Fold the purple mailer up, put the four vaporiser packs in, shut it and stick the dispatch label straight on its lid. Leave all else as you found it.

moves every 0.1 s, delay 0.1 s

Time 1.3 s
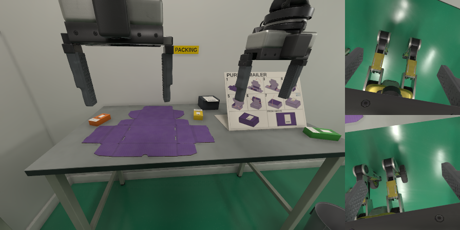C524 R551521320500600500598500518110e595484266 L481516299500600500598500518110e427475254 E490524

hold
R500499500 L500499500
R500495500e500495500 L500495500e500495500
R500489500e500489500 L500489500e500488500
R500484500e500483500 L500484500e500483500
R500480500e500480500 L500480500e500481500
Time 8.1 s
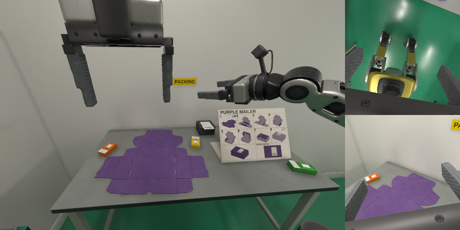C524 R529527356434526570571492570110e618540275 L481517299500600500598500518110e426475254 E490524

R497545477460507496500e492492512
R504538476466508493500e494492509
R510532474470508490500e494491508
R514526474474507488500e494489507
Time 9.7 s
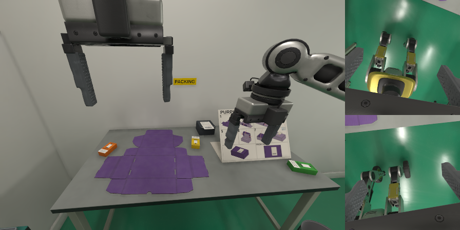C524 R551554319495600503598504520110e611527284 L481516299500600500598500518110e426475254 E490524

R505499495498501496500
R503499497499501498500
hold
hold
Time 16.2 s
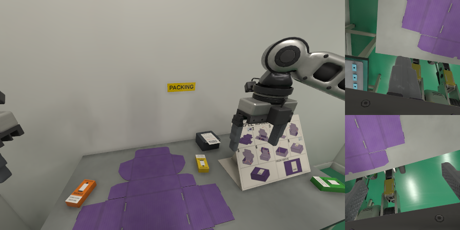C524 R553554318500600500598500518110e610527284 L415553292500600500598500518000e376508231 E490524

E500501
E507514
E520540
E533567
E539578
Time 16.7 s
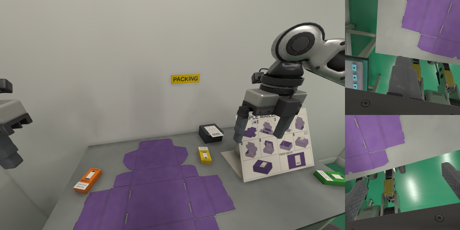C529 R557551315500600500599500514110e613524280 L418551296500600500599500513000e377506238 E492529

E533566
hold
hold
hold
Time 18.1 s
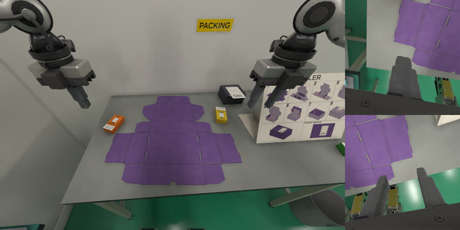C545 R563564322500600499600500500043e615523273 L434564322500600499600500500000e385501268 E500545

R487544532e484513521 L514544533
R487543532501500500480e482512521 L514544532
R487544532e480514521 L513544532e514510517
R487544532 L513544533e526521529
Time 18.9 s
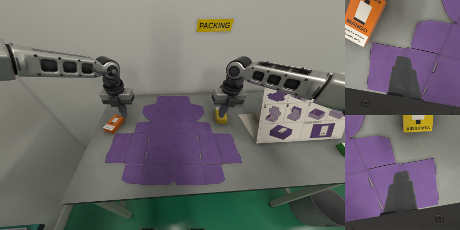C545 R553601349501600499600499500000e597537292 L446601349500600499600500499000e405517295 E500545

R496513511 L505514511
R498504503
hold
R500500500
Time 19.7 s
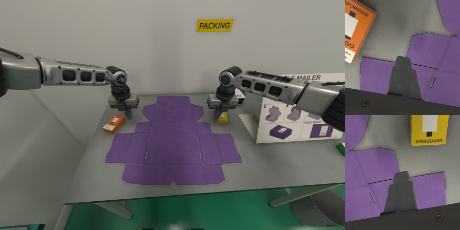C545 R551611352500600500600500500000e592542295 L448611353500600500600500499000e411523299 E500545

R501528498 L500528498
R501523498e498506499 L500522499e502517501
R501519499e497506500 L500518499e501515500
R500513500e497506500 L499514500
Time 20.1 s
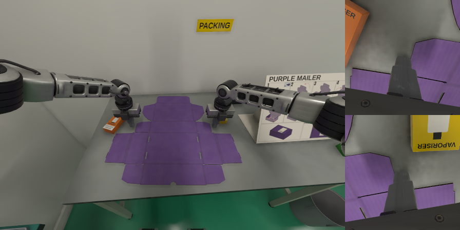C545 R552622351500600500600500500000e591547294 L448622352500600500600500499000e412531300 E500545

R500510500 L500511500
R500506500 L500506500
hold
hold
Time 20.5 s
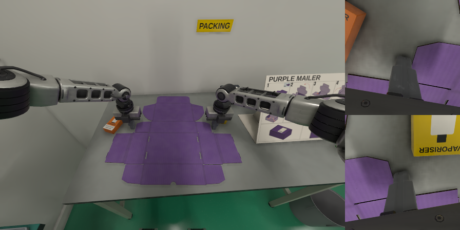C545 R552626351500600500600500500000e590549294 L447626352500600500600500499000e413534300 E500545

R494502500 L506501500
R489500500 L511500500
R489498499500500501500 L510497500
R491494499 L507494500
R491489500 L508490500
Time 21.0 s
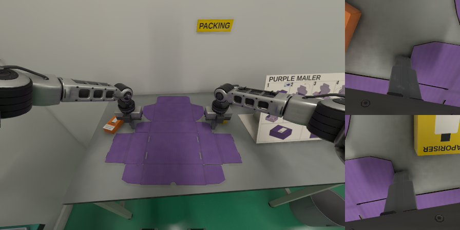C545 R551625351502600500600498499000e589549294 L449625352499600500600501500000e414534300 E500545

R490486500 L509487499
R488485500 L511484500
R486484500 L513483500
R483482500 L516482500
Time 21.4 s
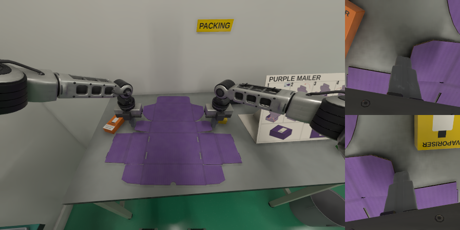C545 R550621351502600500600498499000e590547295 L450621352498600500600502500000e414531300 E500545

R480482500 L519483500
R477484500 L521485500
R476488500 L524487500
R472494500 L528493500
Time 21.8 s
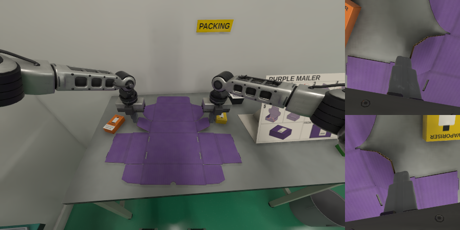C545 R545612352502600500600498499000e588544297 L455612352498600500600502500000e415527301 E500545

R468498500500500502500e484497508 L533499500500501497500
R468500501500500507500 L533503500500500492500
R469502500500500514500 L531502500500500487500
R471508500500500517500 L528507500500500484500
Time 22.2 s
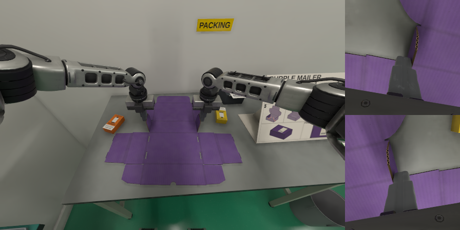C545 R532610351497600500600503499000e582543299 L467610352504600500600496499000e420527302 E500545

R474513500500500516500 L527513500500500483500
R478517500500500515500 L522517500500500484500
R483519500500500514500 L517519500500500487500
R488517500500500508500 L511517500500500492500
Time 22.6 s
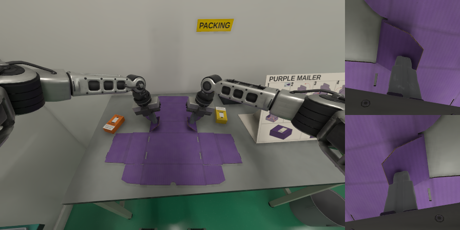C545 R521615351473596500596527499000e582550298 L479615352528596500596472499000e419535302 E500545

R492514500500500503500 L508514500
R495510500 L505510500
R499505500500500499500 L502505500500500501500
R503494500500500496500 L497495500500500504500e503488502
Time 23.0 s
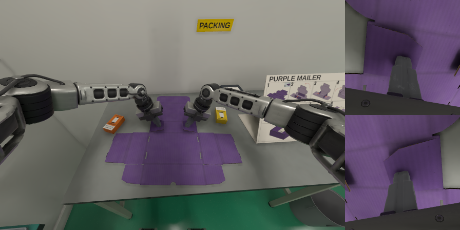C545 R517621351465594500594535499000e580555297 L482621352534594499594466499000e420541302 E500545

R509484500500500492500 L491484500500500508500e502479503
R519476500501500487500 L481476500501500513500
R529475500500500483500 L471475499500500517500
R538482500500500482500e507477503 L462481500500500518500
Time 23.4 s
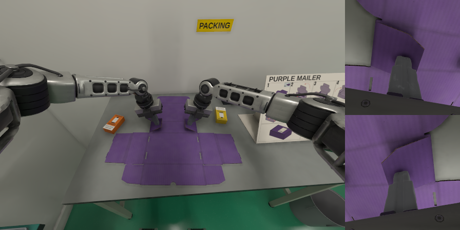C545 R521616351477597500597523499000e581550298 L478616352523597500597477499000e420534303 E500545

R544491498500500483500 L456491498500500517500
R543501486499500489500 L457501487500500511500
R537508473 L463508473
R531511461 L469510461
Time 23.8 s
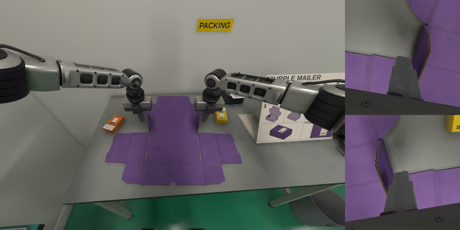C545 R538611349499600500600501499000e587543297 L461611349501600500600499499000e416525301 E500545

R524508454 L475508453
R516505448500500500500e534497473 L484505448e467498479
R509503445e529496474 L491503446e471500479
R505502445e524497475 L494502444499500500500e474505478
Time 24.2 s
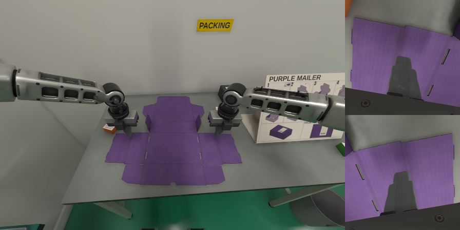C545 R549614329500600500600500499000e604543285 L450614330500600501600500499000e399523292 E500545

R505503445 L495503445e475510478
R504505448 L496506448e479511480
R503509454 L496509454e483515482
R502515468 L498515467e489517489
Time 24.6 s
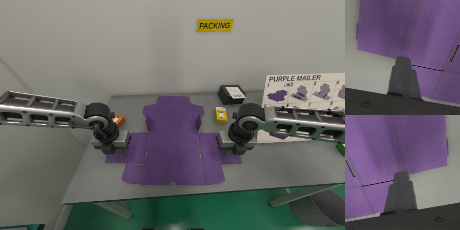C545 R552616306500600501600500499000e614542274 L447616306500600501600500499000e388527282 E500545

R500520481e503505495 L500520481e498516498
R499520491e497508500 L501521491
R498517497 L501517497
R499510499 L501510499
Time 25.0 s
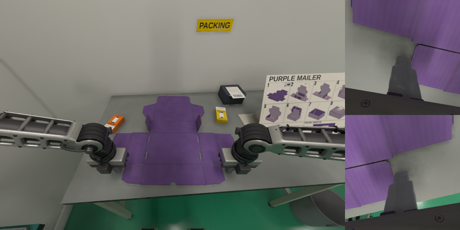C545 R552623296500600500600500499000e616545271 L447623296500600500600500499000e386533280 E500545

hold
hold
R494501500 L506501501
R490500500 L511500500
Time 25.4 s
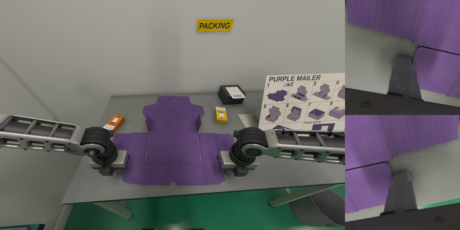C545 R551626296500600500600500500000e615547271 L447626296500600500600500499000e387534281 E500545

R492498500 L509498500500500500500
R492494501 L508494500
R491489500 L508489501
R490486500 L509487501
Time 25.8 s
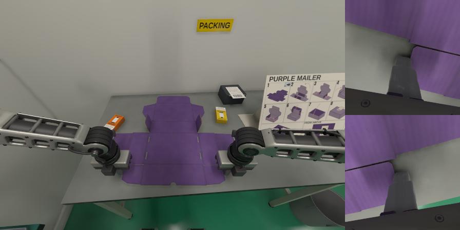C545 R550625295502600500600498499000e614547273 L449625296498600500600502500000e388534282 E500545

R489485500 L511485500
R487484500 L512483500
R484483500 L516482500
R481483500 L518483500
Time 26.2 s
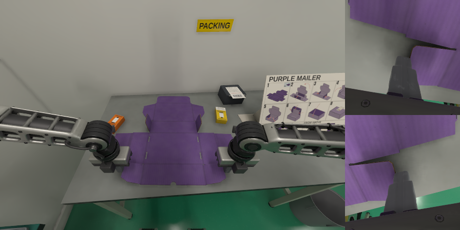C545 R549619296503600500600497499000e614545274 L450619296497600500600503500000e388531283 E500545

R478484500 L521484500
R476487500 L523487500
R472493500 L528493500
R468499500500499503500e480504521 L532499500500500497500
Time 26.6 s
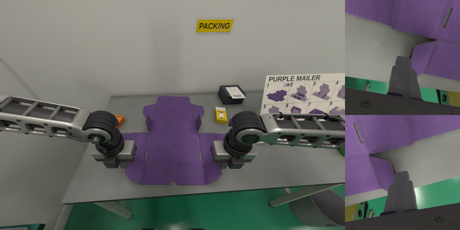C545 R542610296502600500600498499000e610544279 L457610297498600500600502500000e392528286 E500545

R469500501500500508500 L533502501500500492500
R469502501500500513500 L531502500500500486500
R470508500500500516500 L528508500500500484500e497510498
R473513500500500517500 L526513500500500484500
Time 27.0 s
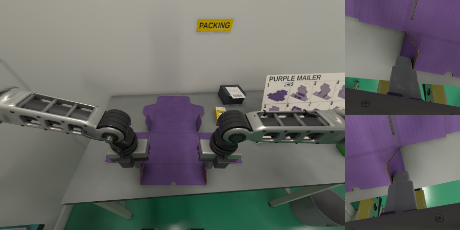C545 R529610296491600500600509499000e604546284 L470610296509600500600491500000e397531291 E500545

R479517500501500516500 L522517500501500484500
R483518500501500514500 L517519500501500486500
R488517500500500508500 L512517500500500492500
R492514500 L508514500
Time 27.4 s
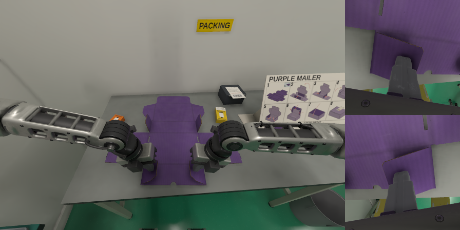C545 R519617296468595500595532499000e606553280 L480617296532595500595468500000e396538289 E500545

R496510500 L505510500500500499500
L502505500500500500500
R503495500500500496500 L497494500500500504500
R509485500500500492500 L491484500500500508500
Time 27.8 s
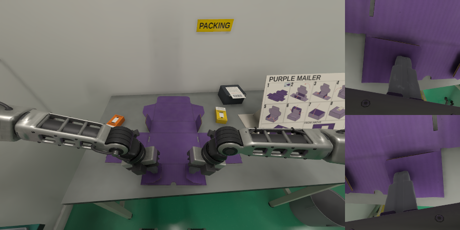C545 R517622296466594500594534500000e604556280 L482622296534594500594466500000e398541290 E500545

R518476500500500487500 L481476500500500513500
R528474500500500483500e501478509 L471474500500500517500
R538481500500500482500e504477504 L462481500500500518500
R542491500500500483500 L458491500500500517500
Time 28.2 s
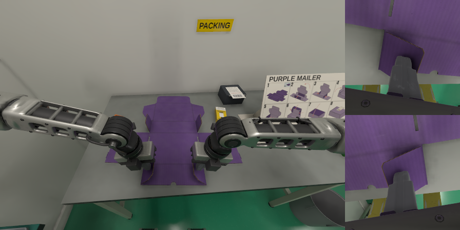C545 R524613296483599500599517500000e604549284 L475613296517599500599483500000e398533291 E500545

R528497500499500489500 L472497500499500511500
R511499500499500495500 L490499500
L499500500500500501500
L500500500
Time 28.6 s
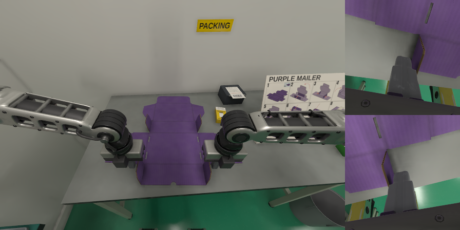C545 R536610296500600500600500499000e606545283 L463610296501600500600499500000e396529289 E500545

hold
hold
R508498516501500500500 L500497492
R515496532502500500538 L499494484
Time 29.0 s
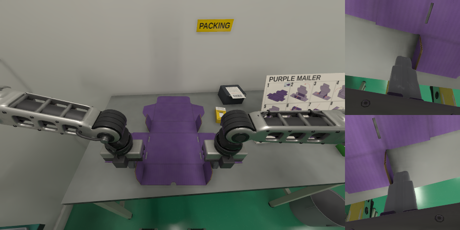C545 R536610296500600500600500500000e606545283 L463610296500600500600500500000e396529289 E500545

R508497541502500500500 L499493481e499494498
R494502544502500500540 L499494482e499493499
R483507544502500500540 L500495484e499498499
R478511540502500500540 L502496486
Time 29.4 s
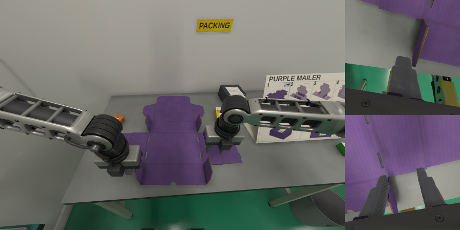C545 R538609312500600502600500500043e604543285 L462607289500600500600500500000e395527289 E500545

R480519530503500500528e475508517 L505498489
R486526520 L508501493
R493528509 L509503496
R498525502502500500500 L508503500
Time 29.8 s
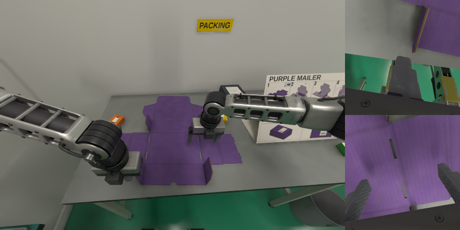C545 R531617326500600505600500499100e594547292 L464606284500600500600500500000e397527290 E500545

R500519500 L507503501
R499514500 L506504502
R499509499 L503505505
L501505508
